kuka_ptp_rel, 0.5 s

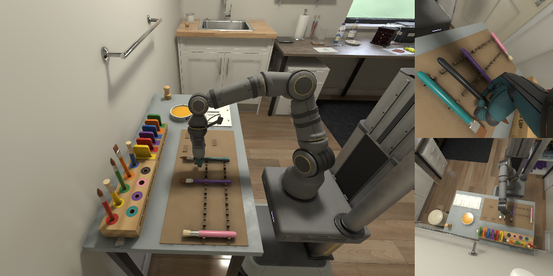R joints 61 28 65 95 -5 70 -89, 456 -19 43, 5 -27 -96, 1 96 -27, 2, tips 15 28 90, 15 47 91, 6 37 56. Torso joints 328. Base. Camera 424 461 577, 1 -75 -66, -100 -2 1

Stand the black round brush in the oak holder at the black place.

PTP_REL {A1 25.27, A2 -10.23, A3 21.14, A4 6.74, A5 13.00, A6 -13.15, A7 -14.01}
GRIP(0.0)
SET_middle({middle_x 0.0, middle_y 0.1, middle_z -2.3})
